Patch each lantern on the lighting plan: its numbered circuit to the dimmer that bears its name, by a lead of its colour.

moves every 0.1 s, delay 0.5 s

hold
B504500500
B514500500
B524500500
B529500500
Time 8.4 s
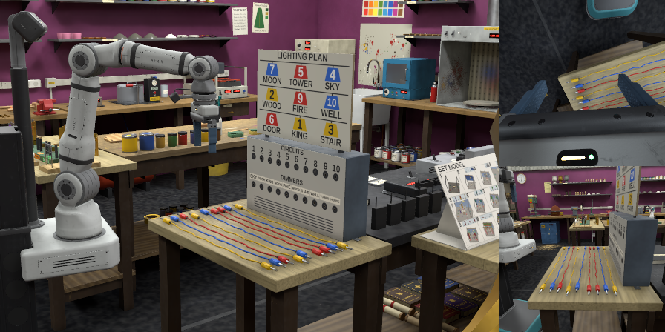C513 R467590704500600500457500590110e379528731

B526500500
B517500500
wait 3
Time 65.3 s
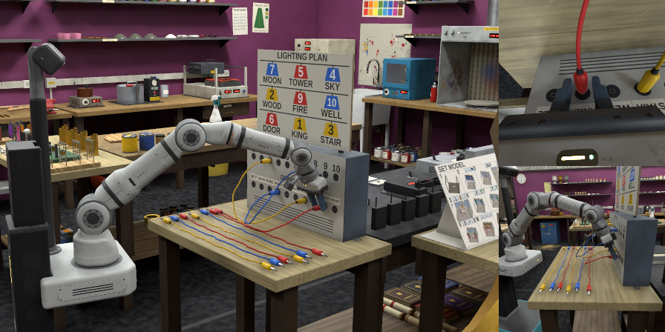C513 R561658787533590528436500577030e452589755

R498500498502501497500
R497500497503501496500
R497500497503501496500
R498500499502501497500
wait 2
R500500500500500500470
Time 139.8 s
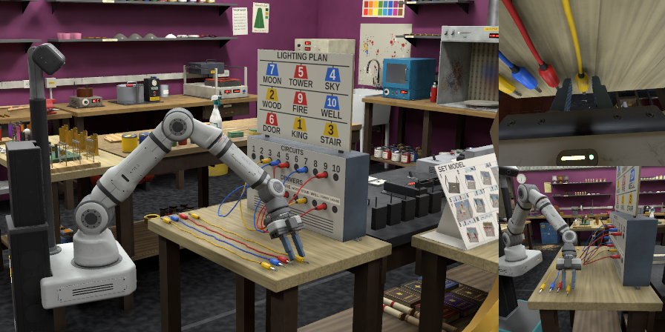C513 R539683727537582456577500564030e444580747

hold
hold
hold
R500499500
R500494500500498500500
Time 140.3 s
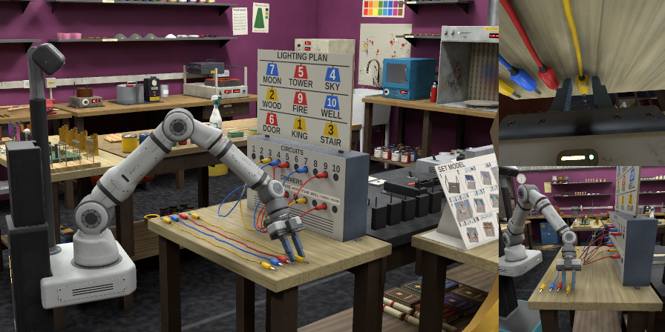C513 R539683726537582456577500564024e444580747

R500486500500496500500
R499476500500492500500
R499467501500488500500
R499460502501485500500
R497455505501483500500
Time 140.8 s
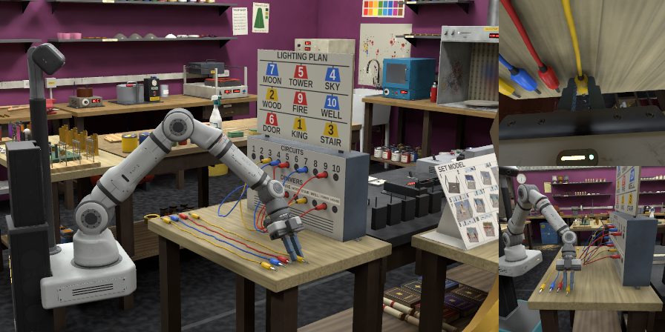C513 R539683726537582456576500564016e444580747

R495455512500481500500
R492457522500480500500
R490461531500480500500
R488463537500481500500
R486464542500481500500
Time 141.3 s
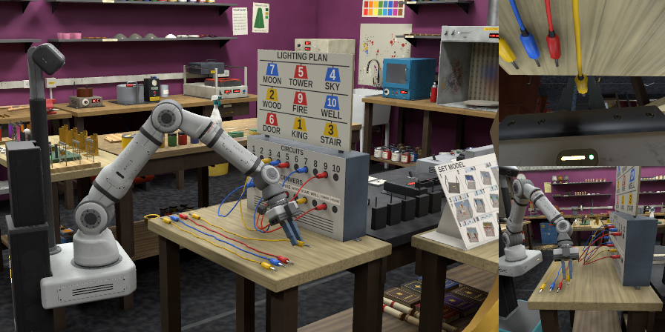C513 R538665727546582466560500580016e432570744

R486465545500480500500
R486466546500480500500
R486468546500481500500
R486469547501481500500
R485470548501481500500
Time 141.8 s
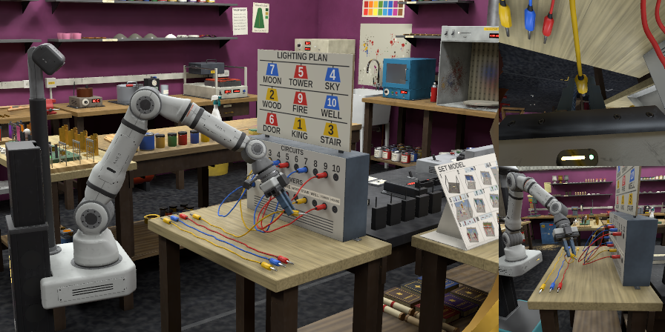C513 R532645743555582483529500596016e416561745

R486473549500481500500
R487477549500481500500
R489483549500480500500
R490490548501480500500
R494505546501481500500
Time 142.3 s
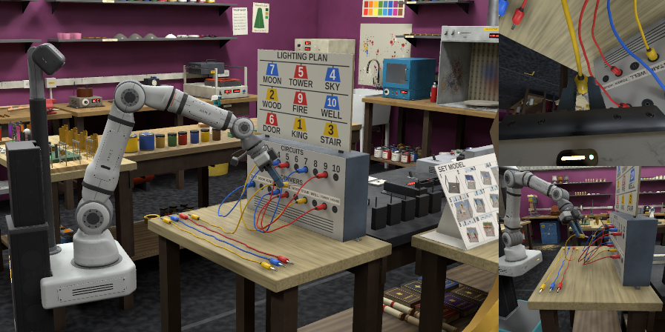C513 R525629767558582503495500600016e404556748

R499521542500482500500
R505538532500485500500
R509548522500489500500
R512552515501492500500
R512551512500493500500
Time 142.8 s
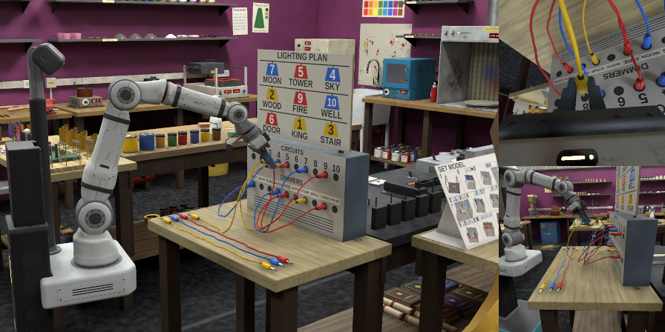C513 R519621790554582520465500594016e401555750

R512545511500494500500
R511536511500494500500
R511524510500494500500
R509513507500495500500
R505505504500497500500
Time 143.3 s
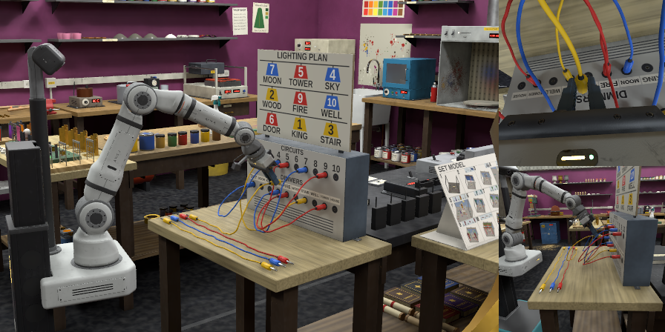C513 R522643804548582532445500584016e412560755

hold
hold
hold
hold
hold
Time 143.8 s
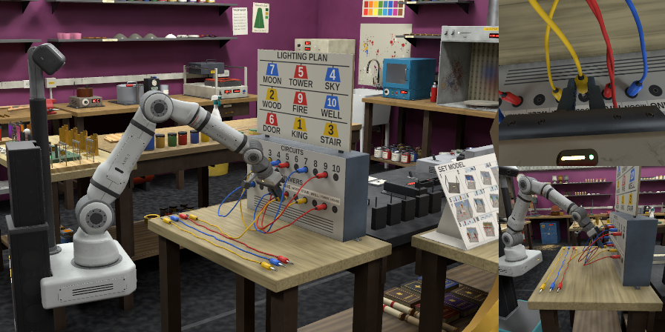C513 R528657809544582536437500577016e424567759

R505502503500499500500
R510503506
R511504507501499500500
R509501507
R509499507
R511499509
R513500510
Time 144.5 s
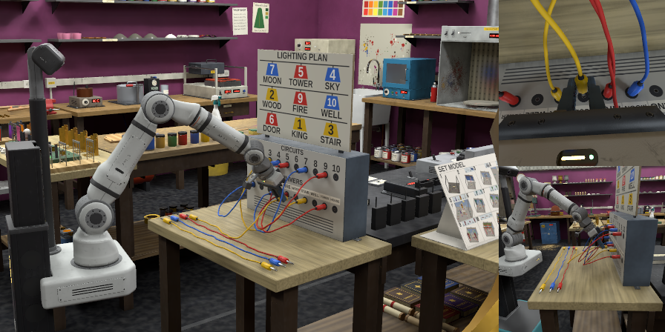C513 R530658810544582537436500577016e426568760

R513500511
R516500513500500499500
R517500514
R514500512
R509500508
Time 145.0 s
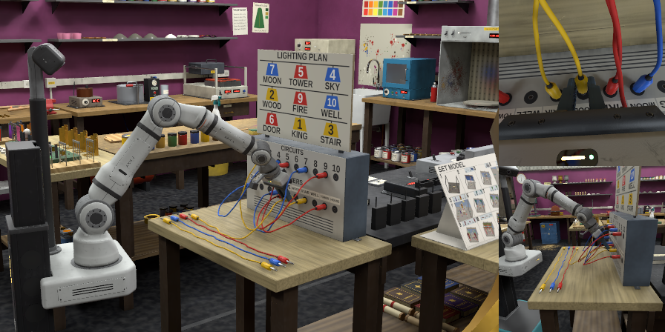C513 R535658814544582538435499576016e431572763

R504500504
R499500500
R498500499
hold
hold
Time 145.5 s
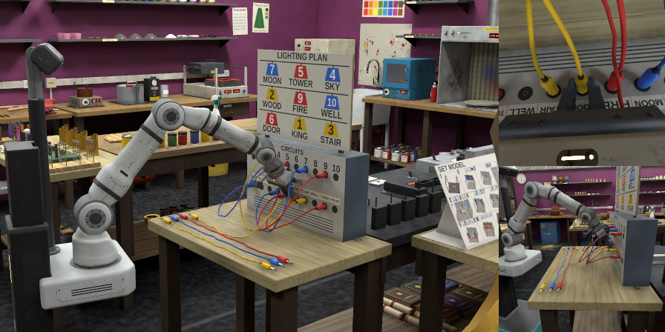C513 R538658816544582537436500577016e433574764

R499500499500500501514
hold
hold
hold
R499499499
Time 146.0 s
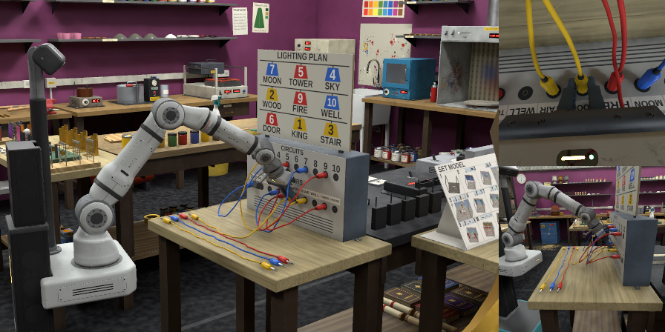C513 R538658816545581537436501577016e432573764

R497494497
R494488494
R489478491
R484470487
R479461483500499500500
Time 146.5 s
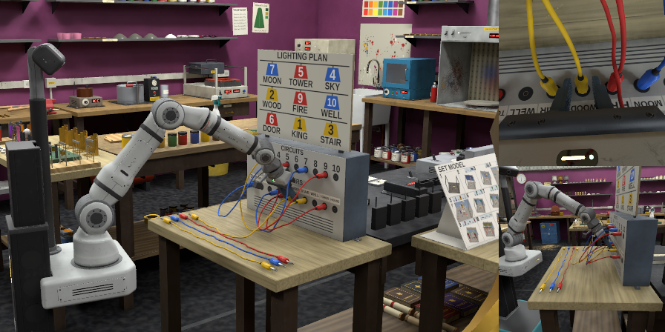C513 R537658816544582537436500577030e432573764

R476456480500497501500
R473454480500493501500
R472456483500489501500
R469464489499484501500
R467474496499481501500
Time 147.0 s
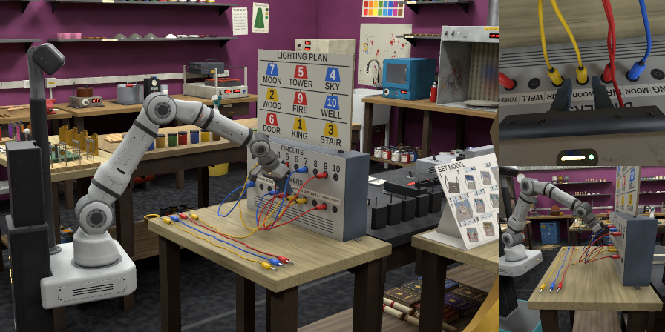C513 R531646811545581537435500576030e423566759

R462487505499480501500
R456497512499480501500
R451505519498480501500
R449510522498480501500
R448513524499480501500
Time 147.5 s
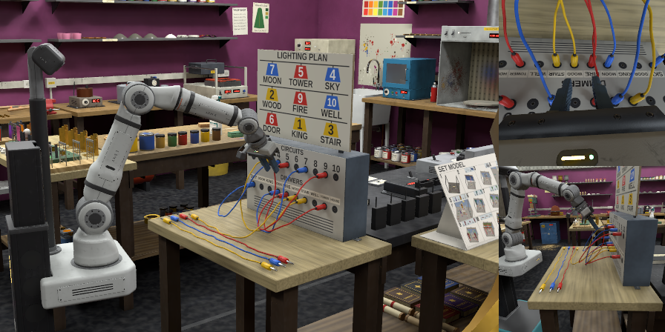C513 R516627803535582545420500561030e409558752

R448514526499481501500
R449516526499481501500
R449517526499481500500
R450519526499481500500
R450520526499481500500
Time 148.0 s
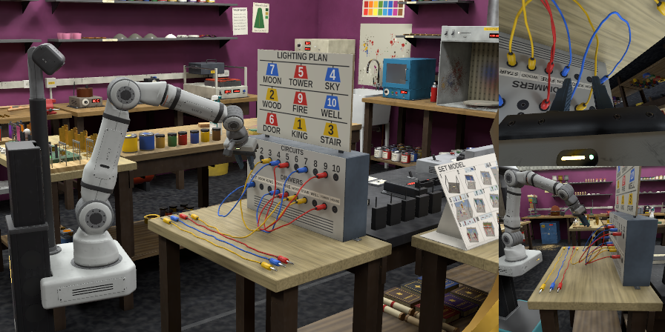C513 R491629812516584552404500529030e398555750

R452523525499481501500
R456525524499481501500
R462530521498480500500
R470535518498480500500
R482544512499481500500
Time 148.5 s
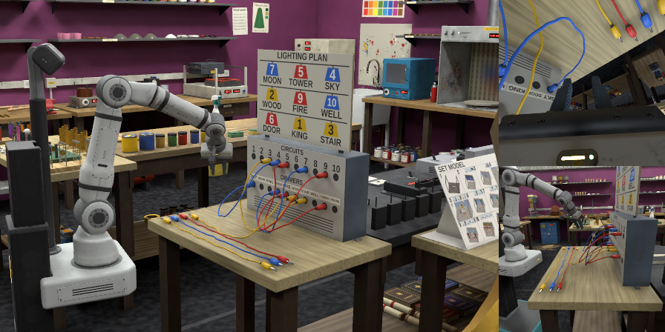C513 R464638825499585553400501496030e391553751

R493550507500482500500
R498548503500485500500
R500541501500489500500
R500529500500494500500
R500520500500496500500
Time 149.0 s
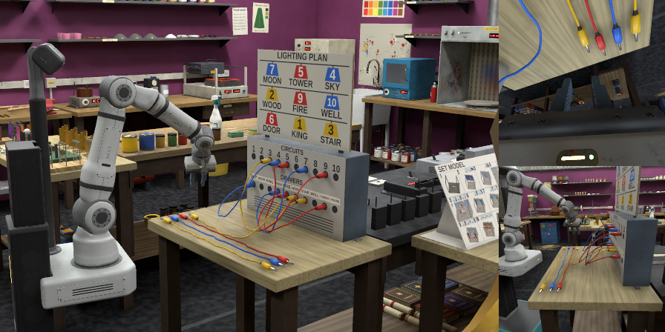C513 R447655835481586547408500462030e396555759

R500509500
hold
hold
R500500500
hold
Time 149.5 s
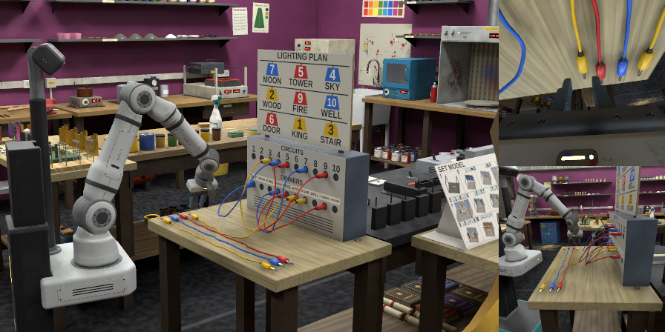C513 R446674836473586542416500446030e409561769

R500502499
R500506499
R499512499499499500500
R499517499
R499518498
R500515498
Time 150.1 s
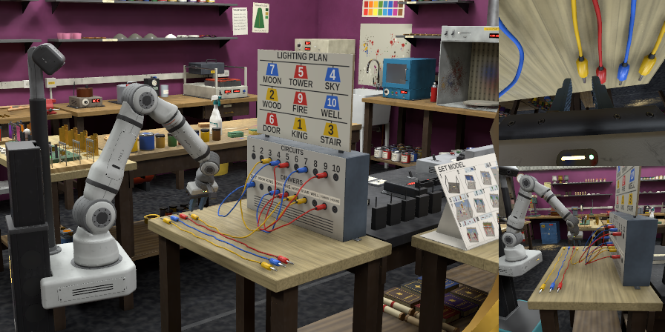C513 R446675836473586542416500445030e409562769

R500509499
R499504500
hold
hold
R500500500500500500470
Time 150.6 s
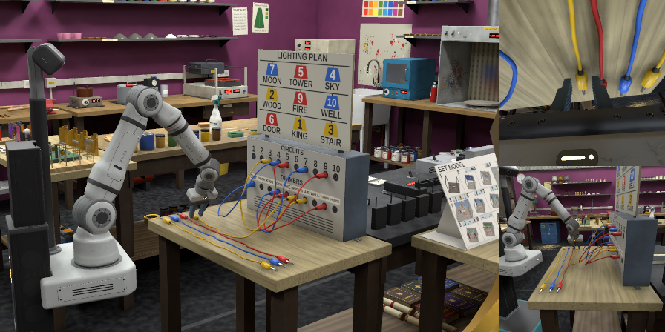C513 R446682835472587541417500445030e412564771

hold
hold
hold
hold
hold
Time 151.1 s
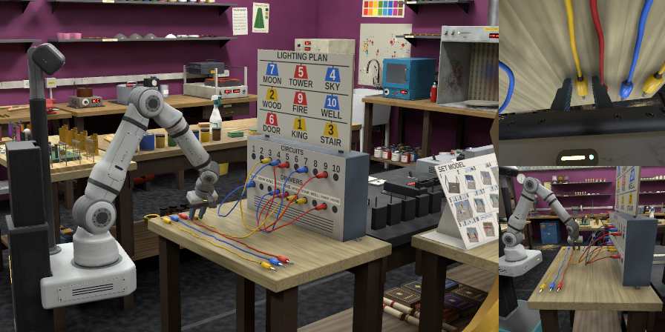C513 R446684835472587541417500445029e413565772

R500497500
R500491500500503500500
R500482500500506500500
R499474500500510500500
R500468502500513500500
R500464504500516500500
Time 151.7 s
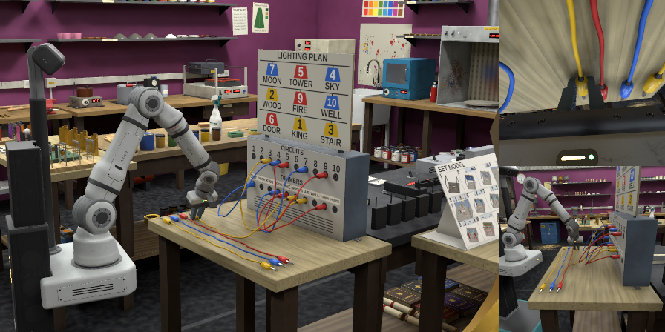C513 R446684835472587541417500445016e413565772

R500463505500518500500
R499463505500519500500
R500464505500519500500
R503465505500519500500
R507465504500519500500
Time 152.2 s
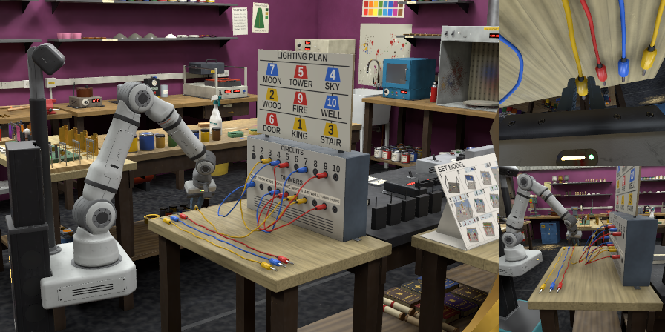C513 R446670836481587546408500461016e403559765

R512465503500519500500
R517466501500519500500
R521467499500519500500
R526467498500520500500
R530467497500520499500
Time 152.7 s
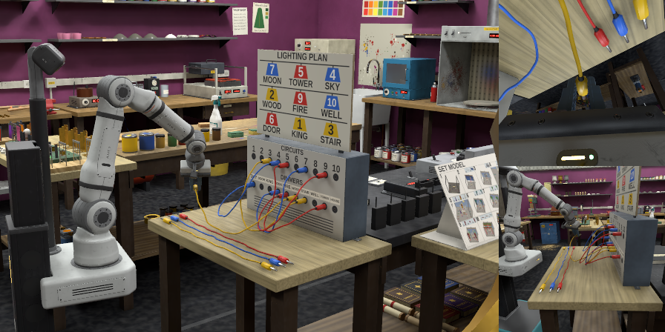C513 R447652838497587549400500495016e390554756

R534468497500520499500
R536470497500519500500
R538474498500519500500
R540478501500519500500
R542487506500519500500
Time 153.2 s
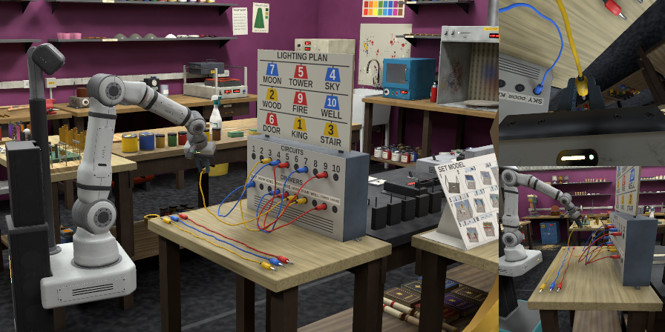C513 R459635838515587547404500529016e386553752

R544500512500518500500
R542510517500517499500
R536515518500514499500
R526514515500511499500
R517512510501508499500
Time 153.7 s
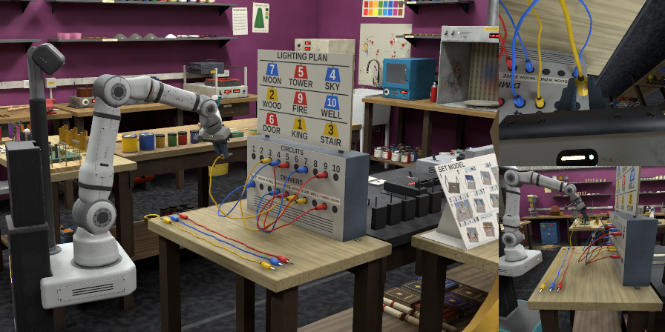C513 R476622838528587541418500557016e389553755

R508507506
R502503502500502500500
R500500501
hold
hold
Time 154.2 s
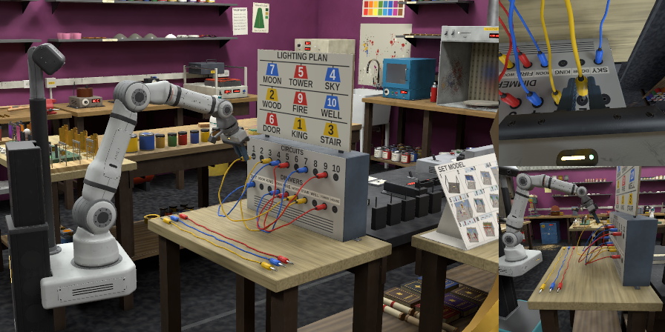C513 R495628846538587532435501576016e404560768

hold
R504500502
R508501504
R510502506
R509500507
R509499508
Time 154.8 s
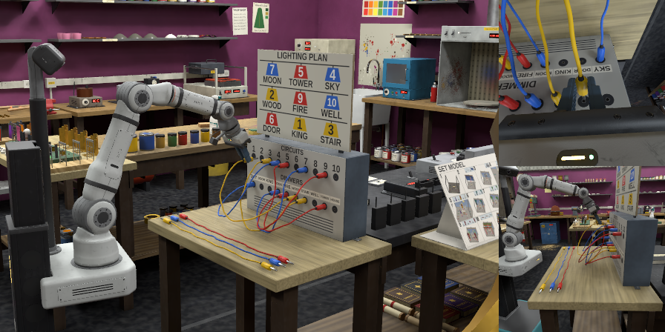C513 R496629847539587531437501577016e405560769

R511500509
R512500510
R513500511
R515500512
R517500513
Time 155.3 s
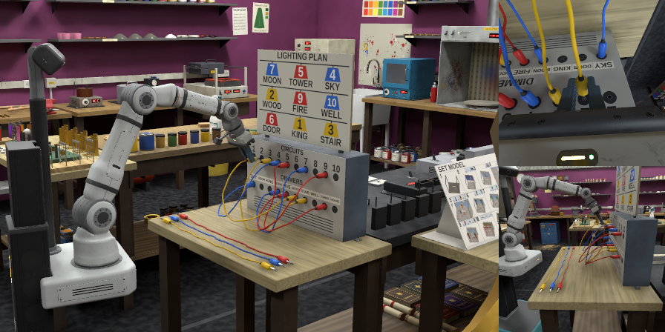C513 R499629849539587531437501577016e408562771

R514500511
R509500507
R504500503
R499500499
R498500498
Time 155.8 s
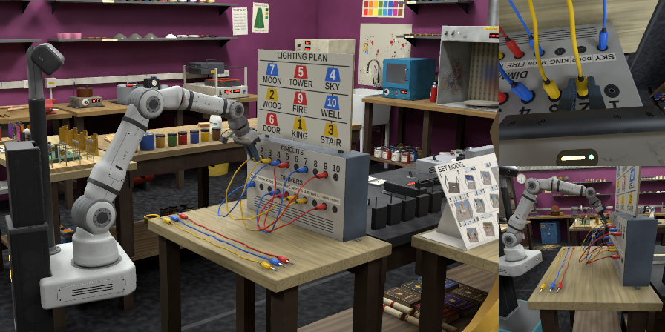C513 R505629854538588530437501578017e414567777

R498499498
hold
hold
R498499498500500499514
hold
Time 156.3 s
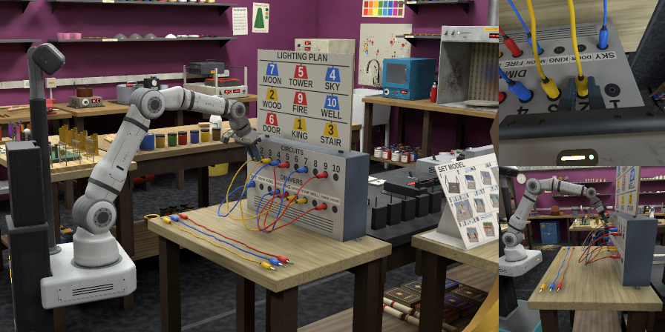C513 R505630854539587531437500577016e413566776

hold
hold
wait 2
R498497499
R496491497
R491483494501498500500
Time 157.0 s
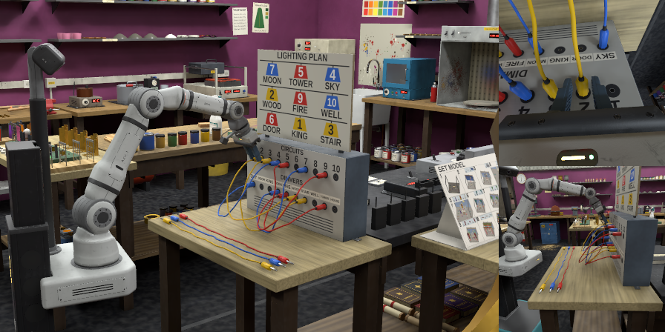C513 R504629853539587531437501577030e413565775

R486476492501496500500
R481475490501491499500
R478478492502486498500
R477484493502482498500
R477489494503481498500
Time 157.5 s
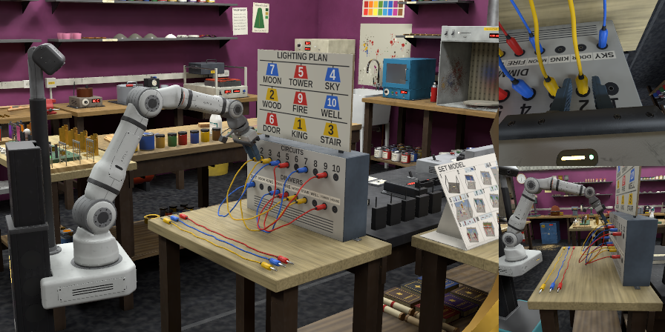C513 R503626853539586532436501577030e411564773

R475496495503481498500
R472502496503480498500
R469508496503480499500
R467514496503480499500
R465518496503481499500
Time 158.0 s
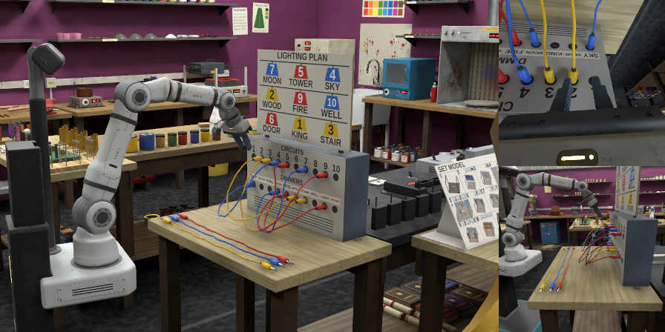C513 R492617848532584544419500559030e402558764

R462521497503480499500
R460525497503480499500
R459528497504480500500
R459530496504480500500
R460530496503480500500
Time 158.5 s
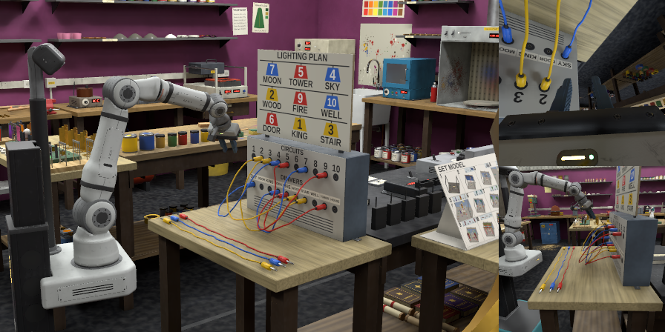C513 R476622846517580557404500528030e395555757

R462531495503480500500
R463532495503480501500
R467534493503480501500
R471535492503480501500
R477538490503480502500
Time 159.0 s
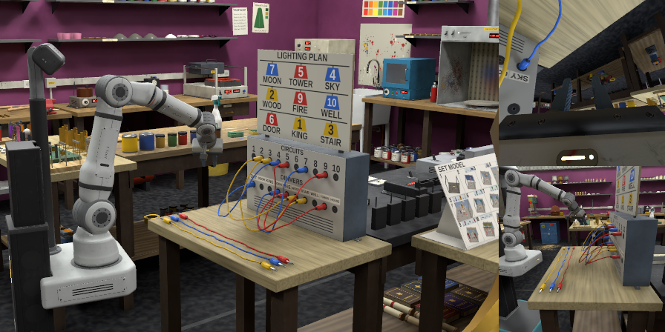C513 R457634844498577564400501496030e391554755

R482542489503481502500
R488543490502483501500
R493541493501486501500
R497534497500490500500
R499525499500494500500
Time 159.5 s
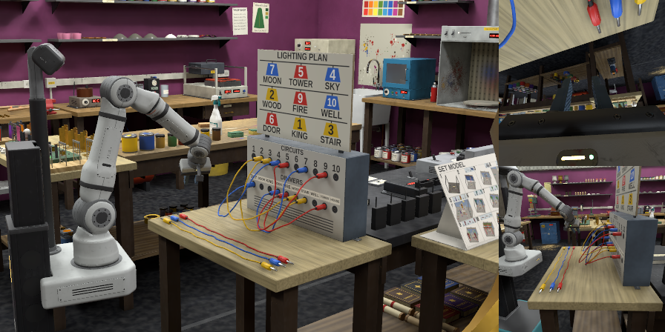C513 R440652841474573563408501462030e395555757

R499515500
R500506500500499500500
R500501500
hold
hold
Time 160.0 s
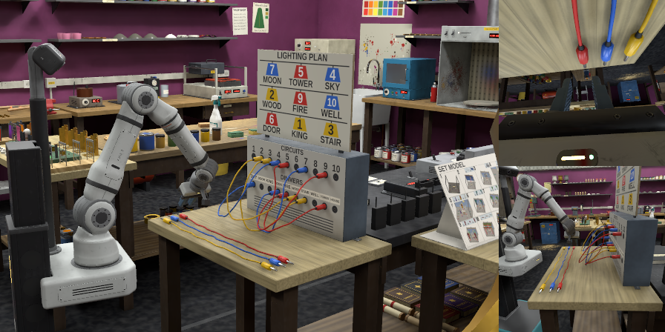C513 R436673837457571556420500440030e411562768

R500504500
R499509499
R499515498500499500500
R499518498500498500500
R499517498
R499513499500499500500
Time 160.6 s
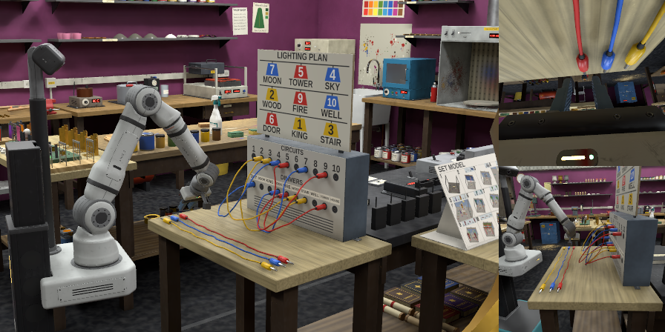C513 R436674837457571556421500439030e412563769

R499506499
hold
hold
R500500500500500500470
R500500500
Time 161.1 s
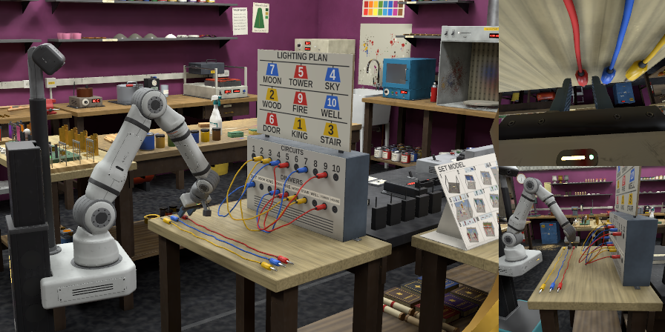C513 R435682836456571555422500437030e417566772

hold
hold
hold
hold
R500499500
R500493500500502500500
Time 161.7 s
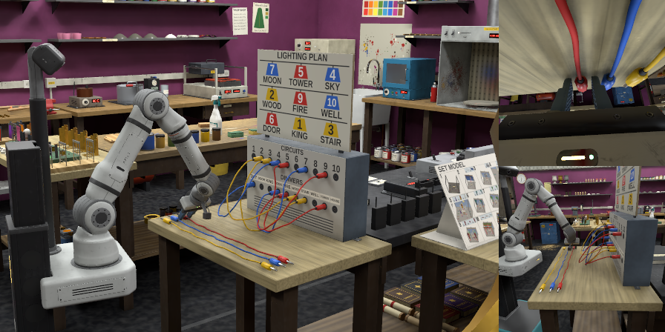C513 R435683836455571555422500437020e417567773

R500486500500505500500
R500477499500508500500
R500470499500511500500
R501463498500515500500
R502459498500518500500
R505457497500519500500
